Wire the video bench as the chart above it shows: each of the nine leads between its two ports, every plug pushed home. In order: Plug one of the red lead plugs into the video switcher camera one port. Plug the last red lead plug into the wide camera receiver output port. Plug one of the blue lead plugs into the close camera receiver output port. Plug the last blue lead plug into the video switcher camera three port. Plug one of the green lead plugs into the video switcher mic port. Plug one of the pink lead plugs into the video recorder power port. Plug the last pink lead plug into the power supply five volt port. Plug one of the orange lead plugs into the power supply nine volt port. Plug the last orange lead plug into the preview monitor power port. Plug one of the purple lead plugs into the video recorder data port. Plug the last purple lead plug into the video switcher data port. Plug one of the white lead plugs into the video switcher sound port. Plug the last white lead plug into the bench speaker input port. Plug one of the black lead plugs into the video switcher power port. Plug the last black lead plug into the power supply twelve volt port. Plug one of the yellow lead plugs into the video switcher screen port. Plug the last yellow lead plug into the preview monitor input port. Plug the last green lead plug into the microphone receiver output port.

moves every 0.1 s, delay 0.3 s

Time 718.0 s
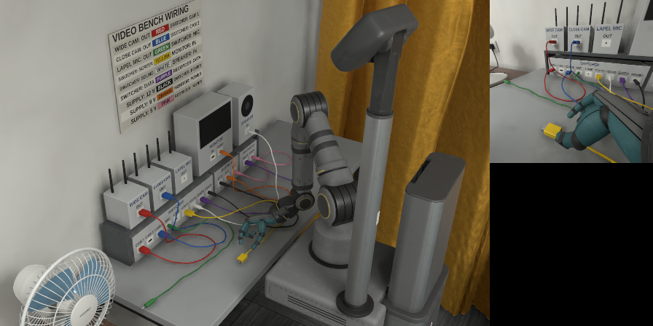C531 R501779596463573442416500554018t513518604i513561605m505537562e543668602

R497510496
R498508498
R499505499
hold
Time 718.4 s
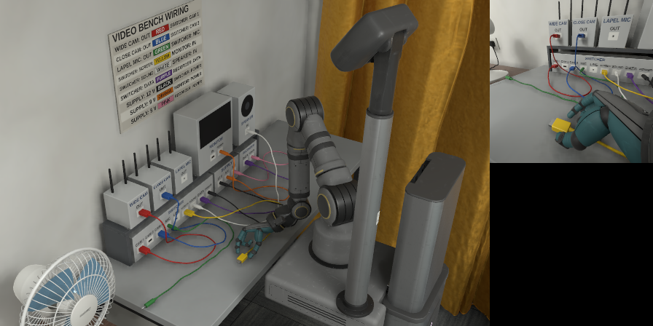C531 R499784592463573442416500554018t513518604i513561605m505537562e540673605

hold
Rt499502500i499498500
Rt499504500i499496500
hold
R500502500t499504500i500495500
Rt499504500i500495500
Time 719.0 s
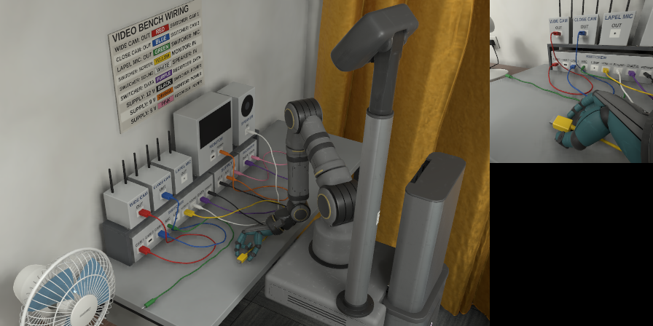C531 R499786592463573442416500554018t514518604i513561605m505537562e539675606

Rt499504500i500494500
Rt499504500i500493500
Rt499504500i500492499
Rt499505500i500491499
